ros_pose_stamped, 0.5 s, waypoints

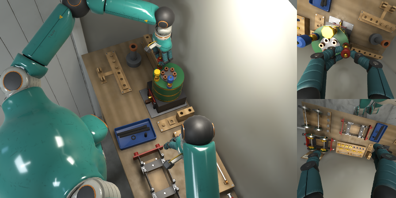R 294 -303 405, 1 -1 -100, 0 100 -1, 126, tips 0 -75 146, 12 74 147, -12 74 147. L 543 118 252, -1 1 -100, 0 100 1, 15, tips 0 16 145, 12 -16 146, -12 -16 146. Base. Camera 30 -445 1277, 31 38 -87, 80 -61 2
right_pose: {position: {x: 0.2945, y: -0.3025, z: 0.4049}, orientation: {x: 0.000, y: 1.000, z: -0.003, w: 0.004}}
right_gripper: {position: 0.1261}
right_thumb: {thumb_x: 0.0000, thumb_y: -0.0749, thumb_z: 0.1456}
right_index: {index_x: 0.0115, index_y: 0.0737, index_z: 0.1467}
right_middle: {middle_x: -0.0115, middle_y: 0.0737, middle_z: 0.1467}
left_pose: {position: {x: 0.5429, y: 0.1179, z: 0.2522}, orientation: {x: 0.001, y: -1.000, z: -0.004, w: 0.003}}
left_gripper: {position: 0.0149}
left_thumb: {thumb_x: 0.0000, thumb_y: 0.0162, thumb_z: 0.1448}
left_index: {index_x: 0.0115, index_y: -0.0158, index_z: 0.1458}
left_middle: {middle_x: -0.0115, middle_y: -0.0158, middle_z: 0.1464}
base: {forward: 0.0000, left: 0.0000, turn_left: 0.000}

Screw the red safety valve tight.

right_pose: {position: {x: 0.2945, y: -0.3024, z: 0.4048}, orientation: {x: 0.000, y: 1.000, z: -0.003, w: 0.003}}
right_index: {index_x: 0.0115, index_y: 0.0736, index_z: 0.1468}
right_middle: {middle_x: -0.0115, middle_y: 0.0736, middle_z: 0.1468}
left_pose: {position: {x: 0.5445, y: 0.1164, z: 0.2520}, orientation: {x: -0.557, y: -0.830, z: -0.004, w: 0.008}}
left_gripper: {position: 0.0006}
left_thumb: {thumb_x: 0.0000, thumb_y: -0.0053, thumb_z: 0.1348}
left_index: {index_x: 0.0115, index_y: -0.0001, index_z: 0.1398}
left_middle: {middle_x: -0.0115, middle_y: 0.0023, middle_z: 0.1394}
